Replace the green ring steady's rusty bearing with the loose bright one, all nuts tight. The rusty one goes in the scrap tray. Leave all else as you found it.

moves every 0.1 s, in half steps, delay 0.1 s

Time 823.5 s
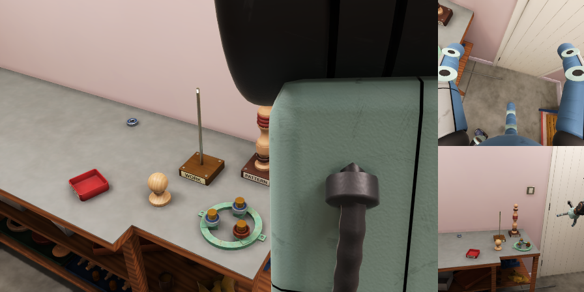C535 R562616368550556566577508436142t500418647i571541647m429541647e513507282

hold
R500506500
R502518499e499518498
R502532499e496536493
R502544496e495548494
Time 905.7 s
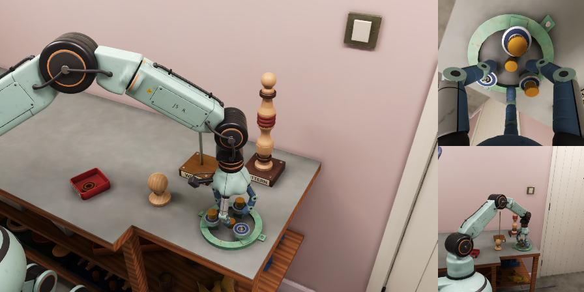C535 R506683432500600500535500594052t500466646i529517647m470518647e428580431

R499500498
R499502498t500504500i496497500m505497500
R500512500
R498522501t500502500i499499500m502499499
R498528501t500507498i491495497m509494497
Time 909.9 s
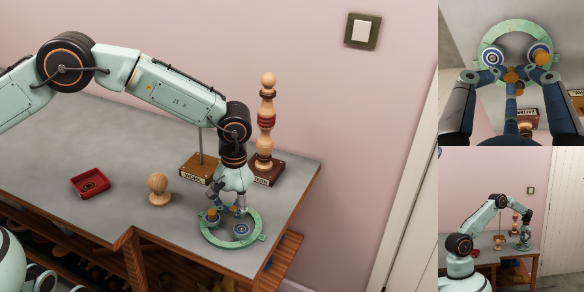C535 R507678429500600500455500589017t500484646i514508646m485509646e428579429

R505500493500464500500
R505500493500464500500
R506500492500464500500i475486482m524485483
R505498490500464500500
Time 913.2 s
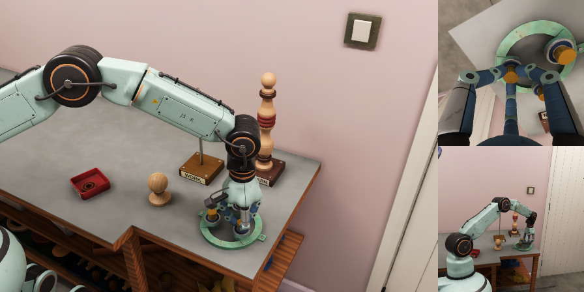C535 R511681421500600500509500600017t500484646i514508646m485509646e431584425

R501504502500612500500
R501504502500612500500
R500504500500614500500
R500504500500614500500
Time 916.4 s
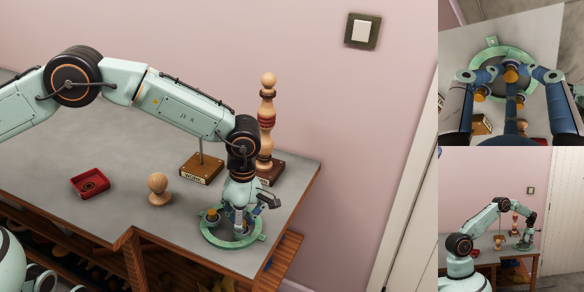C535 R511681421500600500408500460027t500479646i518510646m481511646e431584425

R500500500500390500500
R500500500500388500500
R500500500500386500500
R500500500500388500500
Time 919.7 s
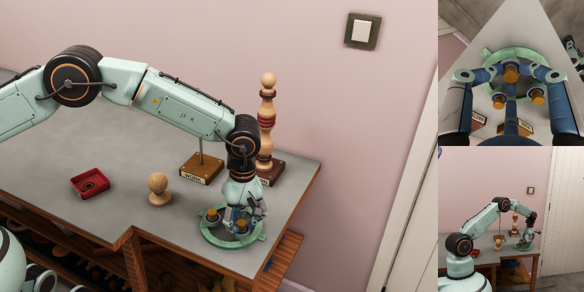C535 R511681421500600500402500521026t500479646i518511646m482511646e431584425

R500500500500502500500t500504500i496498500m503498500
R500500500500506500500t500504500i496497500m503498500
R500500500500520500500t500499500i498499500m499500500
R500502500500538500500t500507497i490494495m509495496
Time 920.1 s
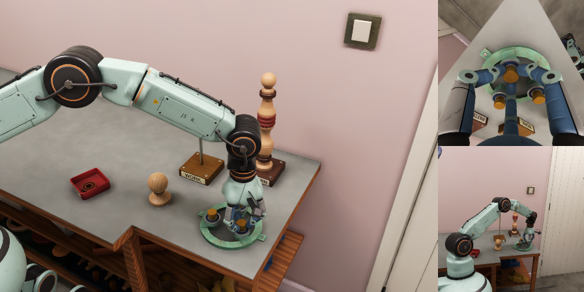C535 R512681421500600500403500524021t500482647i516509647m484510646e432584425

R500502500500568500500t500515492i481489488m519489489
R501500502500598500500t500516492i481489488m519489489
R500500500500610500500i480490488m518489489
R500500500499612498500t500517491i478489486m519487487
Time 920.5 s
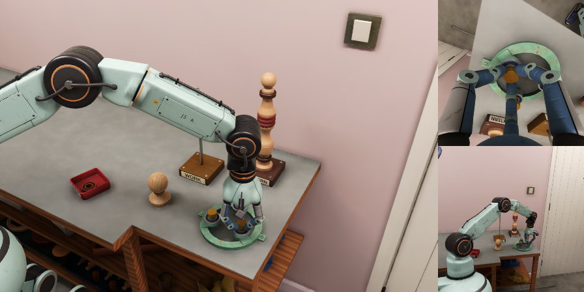C535 R511681421500600500433500574017t500483646i515507646m486509646e431584425

R500500500500610500500t500519490i475488484m522485485
R500500500500612500500i474487483m523485484
R500500500500610500500
R501500502500612500500
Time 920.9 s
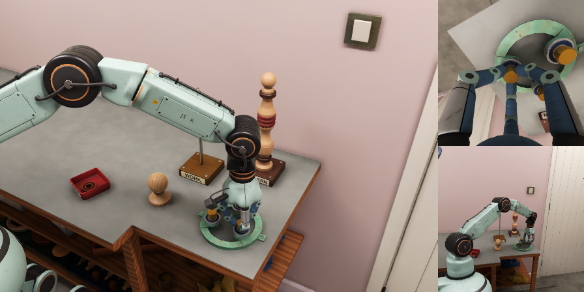C535 R511681421500600500510500599017t500484646i514508646m486509646e431584425

R502500499500610500500
R502500499500612500500
R502500499500612500500
R502500499500612500500
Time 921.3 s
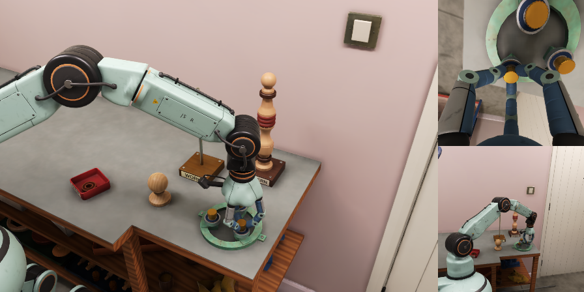C535 R511681421500600500574500568017t500484646i514507646m486509645e431584425

R502500499500612500500
R502500499500612500500
R502500499500612500500i474488482m522484484
R500500500500610500500
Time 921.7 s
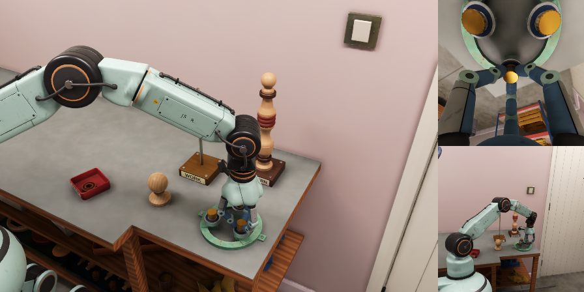C535 R512681421500600500599500490017t500484646i514507646m486509645e432584425

R499500498500610500500
R499500498500610500500
R499500498500612500500
R499500498500612500500
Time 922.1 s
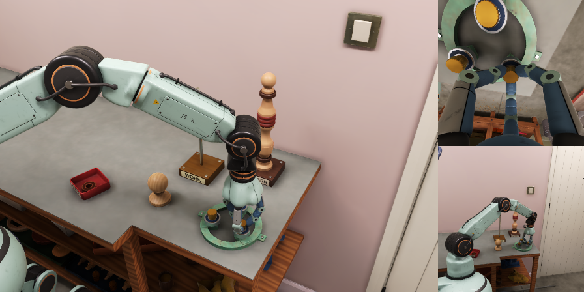C535 R512682421500600500560500420017t500484646i514508646m485509646e432584425

R499500498500612500500
R499500498500612500500
R499500498498612501500
R498500501498612501500
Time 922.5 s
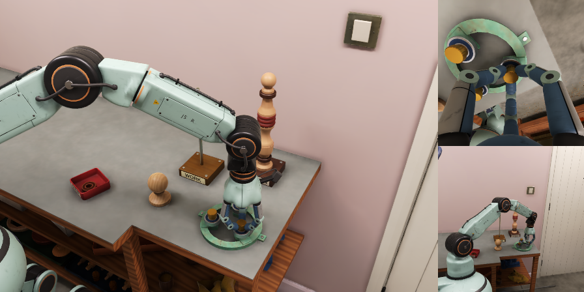C535 R512682421500600500480500402017t500484646i514508646m485508646e432584425

R498500501500610500500t500519489i475488483
R498498501500610500500
R498498501500604500500
R498500501499594498500
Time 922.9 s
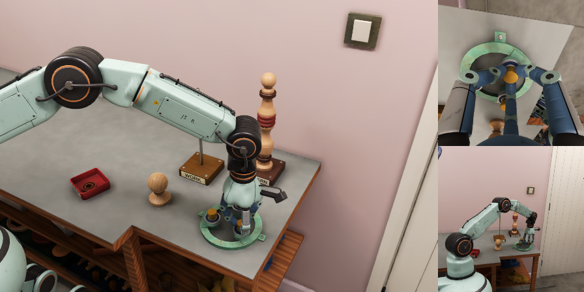C535 R512682421500600500414500448017t500484646i514508646m485508646e432584424

R500500500500558500500
hold
hold
hold
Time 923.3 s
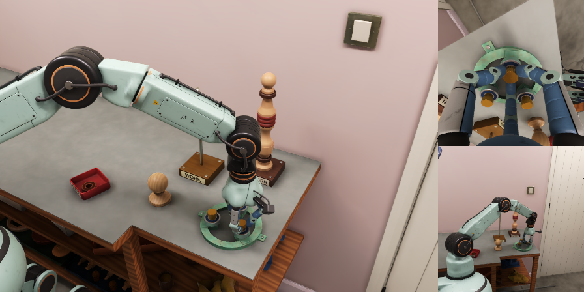C535 R512682421500600500400500491017t500484645i514508646m485508646e432584424

Rt500510495i486494493m512492493
R498498501500496500500t500501500i499500500m501500500
R498498501500480500500t500498500i502501500m498501500
R501500502500458500500t500496500i503502500m497502500
R500500500500428500500t500495500i505503500m496503500
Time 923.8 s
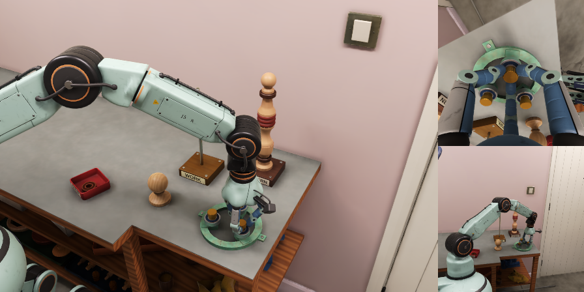C535 R512681421500600500402500480021t500481646i516509646m483509646e432584425

R500500500500402500500t500495500i506503500m496503500
R500500500500392500500i504502500
R500500500500388500500t500498500
R500500500500390500500
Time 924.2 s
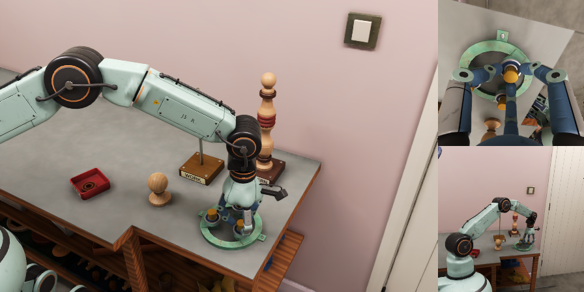C535 R512681421500600500440500420032t500476646i521512646m479512646e432584425

R500500500500388500500
R500500500500388500500
R500500500500390500500
R500500500500390500500
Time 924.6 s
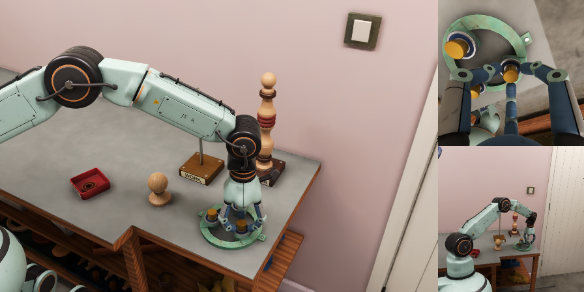C535 R512681421500600500509500400033t500475646i521512646m479513646e432584425

R500500500501390502500
R500500500501388502500
R500500500500388500500
R500500500500388500500
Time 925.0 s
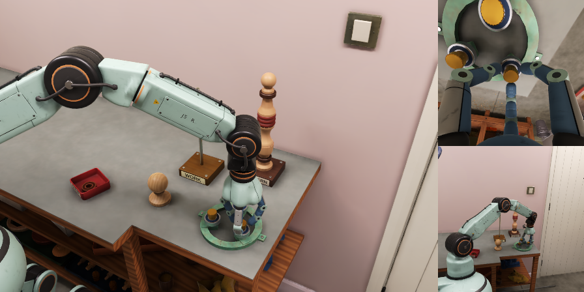C535 R512681421500600500579500439033t500475646i521512646m479513646e432584425

R500500500500388500500
R500500500501386502500
R500500500501388502500
R500502500500390500500
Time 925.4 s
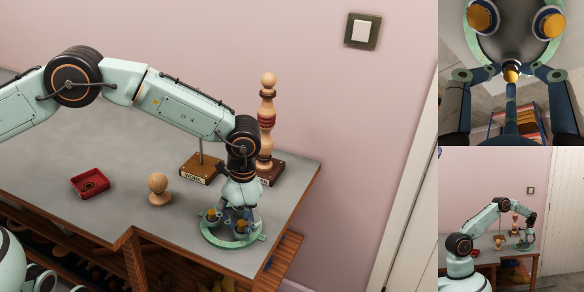C535 R512681421500600500598500519033t500475646i521512646m479513646e432584425

R500500500500390500500
R500498500500386500500
R500500500500388500500
R500500500500390500500
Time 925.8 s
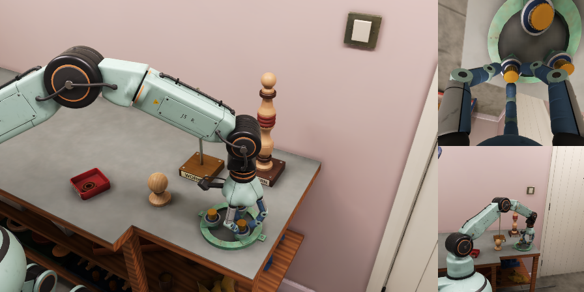C535 R512681421500600500551500586033t500475646i521512646m479513646e432584425

R500500500500388500500
R500500500500388500500
R500500500500390500500
R500500500500388500500
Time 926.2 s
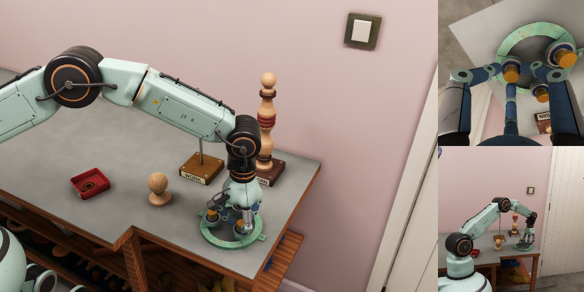C535 R512681421500600500462500592033t500475646i521512646m479513646e432584425

R500500500500390500500
R500500500500394500500
R500500500500408500500
R500500500500444500500
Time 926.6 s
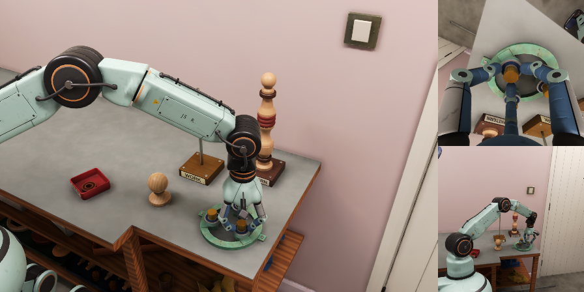C535 R512681421500600500407500537033t500475646i521512646m479513646e432584425

R500500500500480500500
hold
hold
Rt500504500i496498500m503498500
R500500500500502500500
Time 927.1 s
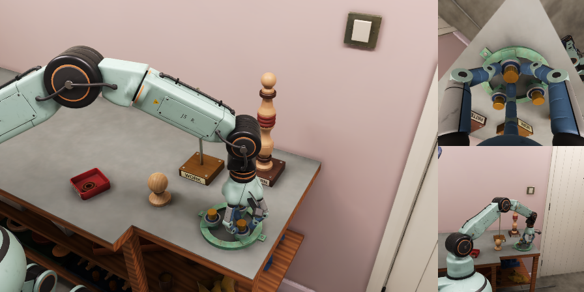C535 R512681421500600500402500521033t500475646i521512646m479513646e432584425

Rt500504500i496498500
R500500500500502500500t500504500i496497500m503498500
R500500500500504500500t500504500i496497500
R500500500500506500500t500504500i496497500m503498500
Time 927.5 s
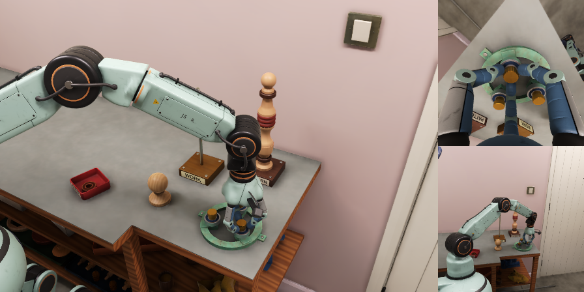C535 R512681421500600500402500522024t500480646i517510647m482511646e432584425

R500500500500518500500t500499501i500500499m503498501
R500500500500538500500t500501500i498499499m501500500
R500502500500570500500t500509496i488493494m510494495
R500502500500596500500t500515492i480489489m517489489
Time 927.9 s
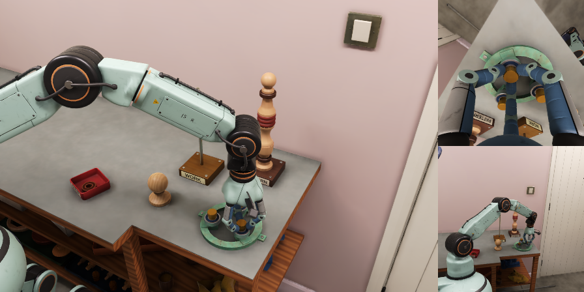C535 R512681421500600500407500537021t500481647i516509647m484510647e432584425

R500500500500610500500t500516491i479489487m518488488
R500500500500612500500t500517491i477488486m520487487
R500500500500612500500t500519490i475486484m522486485
R500500500500612500500t500519489i474486482m523485484
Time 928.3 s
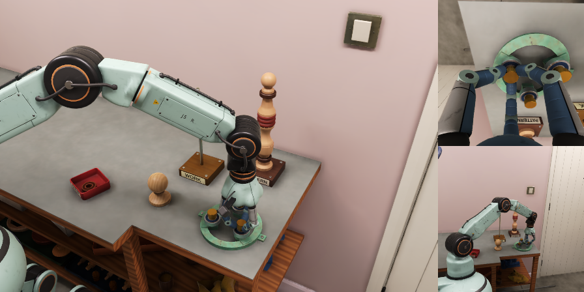C535 R511682421500600500468500595017t500484646i514508646m485509646e432584425

R501500502500612500500
R501500502500612500500i475486483
R500500500500612500500
R500500500500612500500
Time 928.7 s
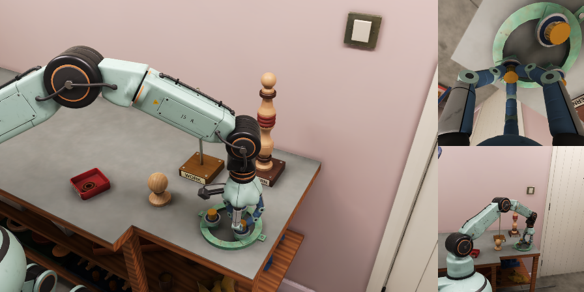C535 R511682421500600500549500587017t500484646i514508646m486509646e431584425

R502500499500614500500
R502500499500610500500
R500500500500612500500
R500500500500612500500
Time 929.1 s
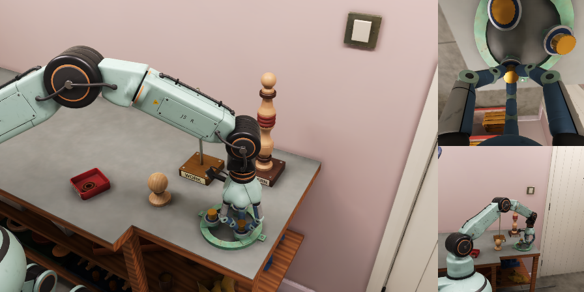C535 R511682421500600500595500532017t500484646i514508646m486509645e432584425

R500500500498612501500
R500500500498612501500
R500500500500610500500
R499500498500614500500
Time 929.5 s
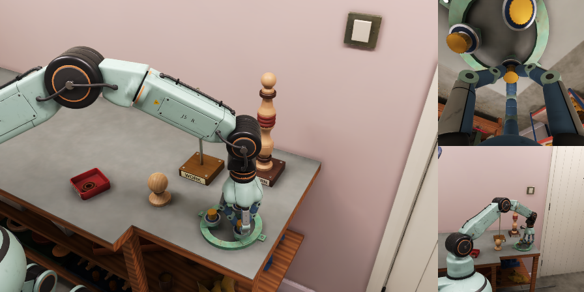C535 R512682421500600500587500451017t500484646i514508646m486509645e432585425

R499500498500614500500
R500500500500612500500m522484484
R500500500500610500500
R499500498500612500500
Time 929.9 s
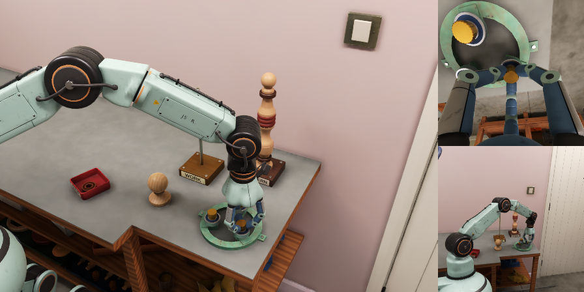C535 R512682421500600500512500401017t500484646i514508646m485509645e432585425

R499500498500612500500
R500500500498612501500
R498500501498614501500
R498500501500612500500
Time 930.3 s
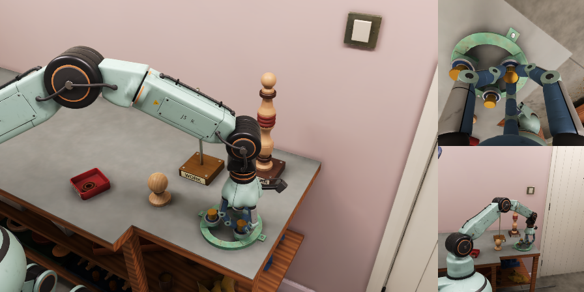C535 R512682421500600500442500418017t500484646i514508646m485509645e432585425

R498500501500606500500
R500500500500592500500
R500500500500556500500
R500498500500520500500
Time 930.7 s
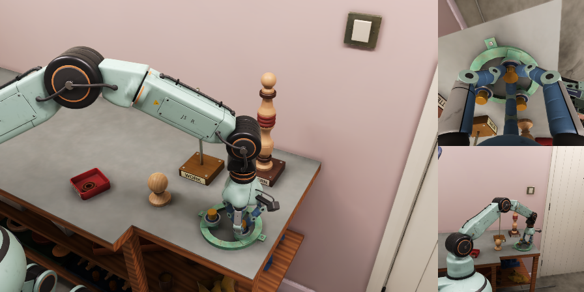C535 R512682421500600500402500482017t500484646i514508646m485509645e432585425

Rt500517491i478488486m519486486
Rt500514494i482490490m515488490
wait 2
Rt500507497i491495496m508494496
R501500502500496500500t500500499i499500500m501500500
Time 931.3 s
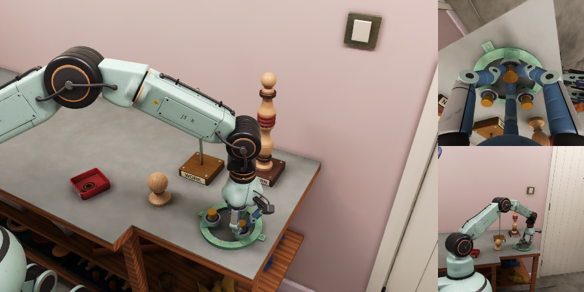C535 R512682421500600500400500491017t500483646i514508646m485508646e432584425

R501500502500480500500t500498500i502501500m498501500
R498500501500458500500t500496500i503502500m497502500
R498500501500428500500t500494500i506503499m495503500
R500500500500402500500i506503499
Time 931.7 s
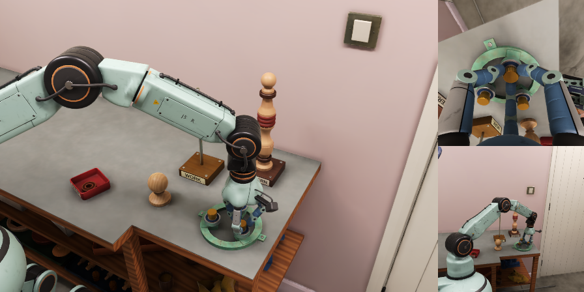C535 R511682421500600500403500475023t500480646i516510647m483510646e432584425

R500502500500390500500i504502500
R500502500500388500500
R500500500500390500500
R500500500500390500500
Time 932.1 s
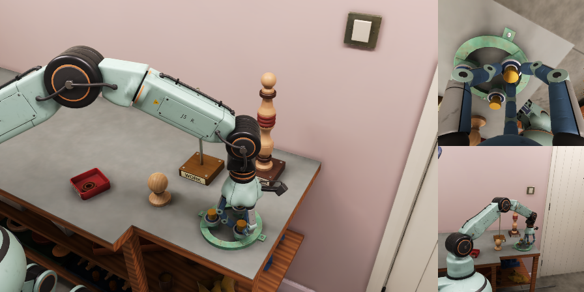C535 R511682421500600500458500409033t500476646i521513646m479512646e432584425

R500500500500388500500
R500500500501390502500
R500500500501388502500
R502500499500388500500
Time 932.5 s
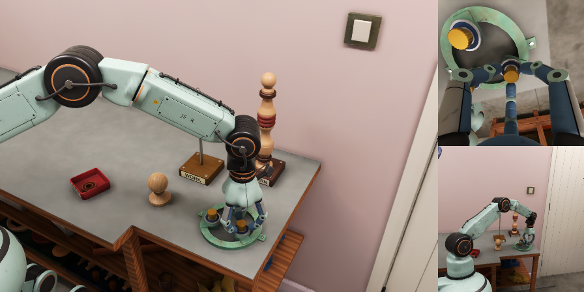C535 R511682421500600500538500408033t500476646i522513646m478512646e432584425

R500500500500386500500
R500500500500388500500
R500500500500388500500
R500500500500388500500
